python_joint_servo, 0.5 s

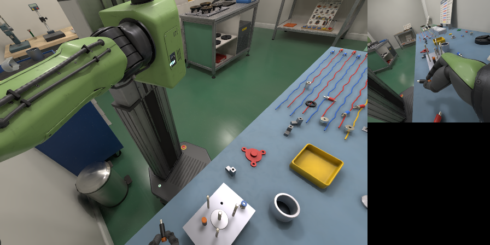R joints -57 107 72 82 99, 305 -418 927, -52 56 -65, 72 69 2, 0, tips 16 36 124, 16 58 125, 7 44 66, -10 43 58. Torso joints 669. Base. Camera 420 -412 1351, -42 56 -72, 87 48 -13
arm.servo_j([-0.998, 1.865, 1.257, 1.434, 1.730])
arm.gripper.move(0.000)
arm.move_thumb(0.016, 0.036, 0.124)
arm.move_index(0.016, 0.058, 0.125)
arm.move_middle(0.007, 0.044, 0.066)
arm.move_ring(-0.010, 0.043, 0.058)
torso.move(0.669)
base.move(0.000, 0.000, 0.000)

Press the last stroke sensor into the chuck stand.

arm.servo_j([-1.002, 1.864, 1.263, 1.420, 1.725])
arm.move_thumb(0.016, 0.039, 0.123)
arm.move_index(0.016, 0.055, 0.124)
arm.move_middle(0.006, 0.044, 0.066)
arm.move_ring(-0.010, 0.042, 0.058)
torso.move(0.727)
